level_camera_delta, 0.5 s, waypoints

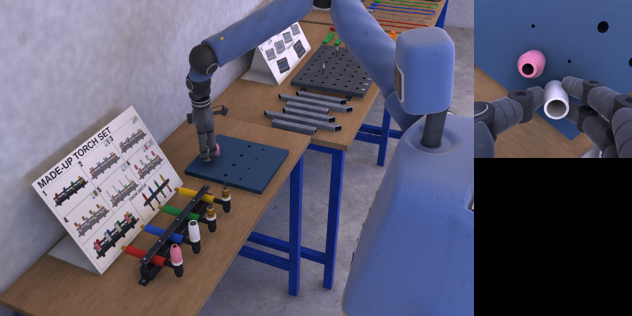R -152 962 1396, 0 100 0, 23 0 -97, 15, tips 0 -20 176, 15 18 178, -15 18 178. Base. Camera 998, -3 58 81, 100 5 0

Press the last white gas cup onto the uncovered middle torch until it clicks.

R506455435500515500485t500516494i500487496m500487495
